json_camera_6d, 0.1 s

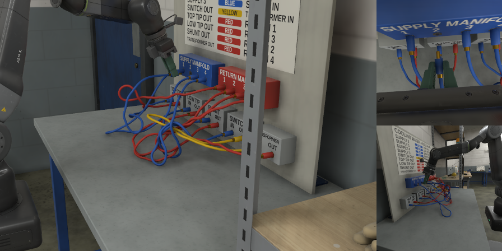R -50 -176 1428, 37 80 47, 46 28 -84, 13. Base. Camera 498, 1 -95 -31
{"arm": {"position": [-0.050, -0.176, 1.428], "rotation": [0.807, -0.527, 0.267, 0.462, 0.281, -0.841], "gripper": 0.013}, "base": [0.000, 0.000, 0.000]}

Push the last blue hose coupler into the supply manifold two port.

{"arm": {"position": [-0.043, -0.174, 1.433], "rotation": [0.805, -0.532, 0.264, 0.462, 0.282, -0.841], "gripper": 0.000}, "base": [0.000, 0.000, 0.000]}
